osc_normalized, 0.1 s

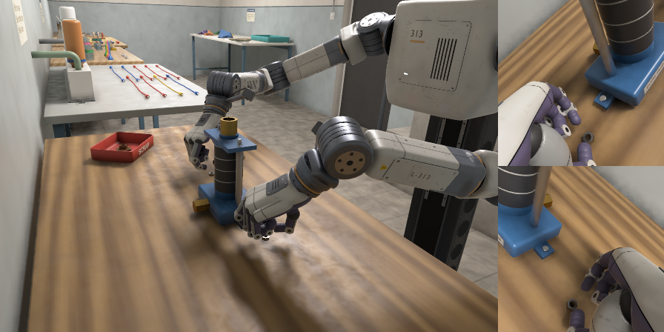R 630 -218 777, -6 20 -98, 96 27 0, 13, tips 17 27 107, 18 67 108, 6 44 75, -10 40 66, -22 39 59. L 679 91 775, -12 -17 -98, -81 59 0, 12, tips 17 -28 106, 18 -67 108, 6 -43 74, -10 -40 66, -22 -39 60. Base. Camera 1021 542 1136, -51 -77 -38, -84 55 3

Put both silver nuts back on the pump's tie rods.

[0.002, 0.001, -0.040, 0.005, 0.003, -0.004, 0.73, 0.000, 0.000, 0.000, 0.000, 0.000, 0.000, 0.000, 0.000, 0.000, 0.000, 0.000, 0.000, 0.000, 0.000, 0.000, -0.005, 0.002, -0.037, 0.000, 0.000, 0.000, 0.75, 0.000, 0.000, 0.000, 0.000, 0.000, 0.000, 0.000, 0.000, 0.000, 0.000, 0.000, 0.000, 0.000, 0.000, 0.000, 0.000, 0.000, 0.000]
